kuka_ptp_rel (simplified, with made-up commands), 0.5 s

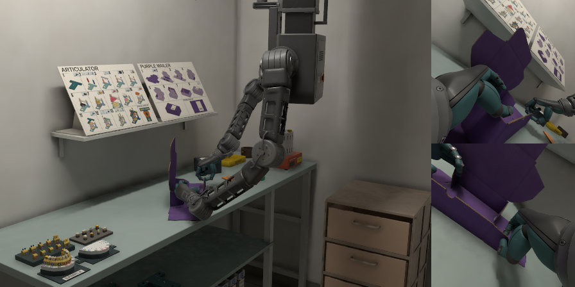R joints 59 34 -118 97 -5 -45 100, 440 -80 44, 9 4 -100, 92 38 10, 0, tips 18 38 106, 19 52 108, 6 43 68, -10 40 60. L joints -5 16 -12 59 -38 61 112, 422 142 83, 11 -99 -11, -95 -7 -32, 43, tips 17 -17 125, 21 -76 125, 4 -75 125, -12 -76 121. Torso joints 588. Base. Camera -300 1972 671, 31 -93 -20, -95 -32 0

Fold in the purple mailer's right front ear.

R: PTP_REL {A1 -5.16, A2 1.00, A3 1.18, A4 5.99, A5 -2.60, A6 -13.68, A7 6.36}
R: GRIP(0.5)
R: SET_middle({middle_x 0.1, middle_y 1.1, middle_z -4.1})
R: SET_ring({ring_x 0.0, ring_y 2.0, ring_z -3.0})
L: PTP_REL {A1 -0.21, A2 0.12, A3 0.02, A4 0.49, A5 0.00, A6 -0.21, A7 0.19}
L: GRIP(46.0)
L: SET_ring({ring_x 0.1, ring_y 0.4, ring_z 1.0})
